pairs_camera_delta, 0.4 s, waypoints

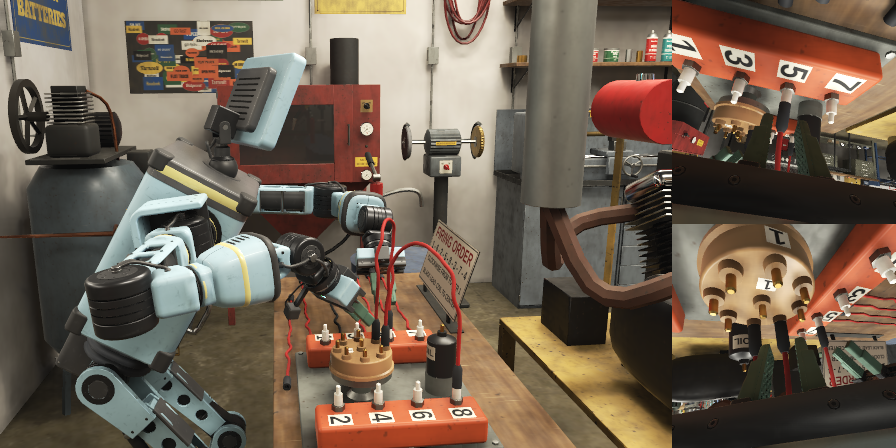R 51 182 1197, 56 62 55, -60 -16 79, 25. L 110 169 1371, 7 85 -52, 100 -3 9, 25. Base. Camera 1407, -1 -98 -22

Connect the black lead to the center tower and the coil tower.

R: position x=-32 y=-27 z=+1 rotation rx=-22.5 ry=-13.8 rz=+6.8 | L: position x=-35 y=-14 z=+154 rotation rx=+23.4 ry=-0.6 rz=+2.2
